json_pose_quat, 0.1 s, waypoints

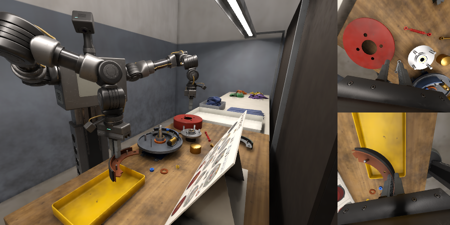R 535 -127 114, -1 0 -100, -93 -38 0, 6. L 424 467 172, 0 0 -100, 68 -73 0, 24. Base. Camera 1037 -368 425, -67 69 -27, 71 70 2
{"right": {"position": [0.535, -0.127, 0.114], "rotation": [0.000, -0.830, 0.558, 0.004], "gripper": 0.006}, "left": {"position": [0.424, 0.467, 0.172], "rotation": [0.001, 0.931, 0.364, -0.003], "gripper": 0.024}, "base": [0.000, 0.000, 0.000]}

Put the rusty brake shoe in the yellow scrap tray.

{"right": {"position": [0.554, -0.187, 0.092], "rotation": [0.001, -0.710, 0.704, 0.001], "gripper": 0.000}, "left": {"rotation": [0.001, 0.931, 0.366, -0.002]}}
